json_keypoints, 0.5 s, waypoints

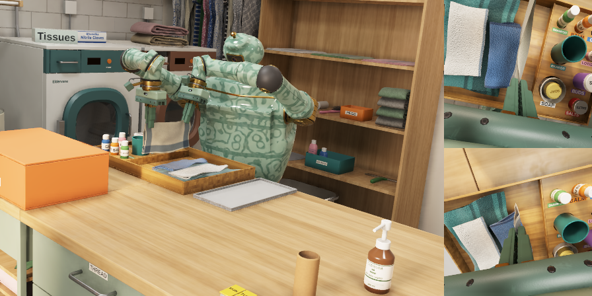R 546 -181 172, 0 1 -100, -34 -94 -1, 3. L 378 -126 172, 33 -11 -94, -34 -94 -1, 3. Base. Camera 2217 762 545, -90 -36 -22, -39 92 8
{"right": {"points": [546.1, -181.9, 291.8, 549.7, -170.5, 171.9, 542.1, -191.7, 171.8]}, "left": {"points": [338.8, -112.6, 284.8, 374.3, -136.4, 172.1, 382.0, -115.3, 172.2]}, "base": [0.0, 0.0, 0.000]}

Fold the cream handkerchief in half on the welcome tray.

{"right": {"points": [547.4, -181.7, 292.5, 551.1, -169.6, 172.6, 543.4, -191.5, 172.4]}, "left": {"points": [339.2, -111.5, 285.1, 374.4, -135.5, 172.3, 382.2, -113.6, 172.5]}, "base": [-12.0, -43.2, 0.013]}
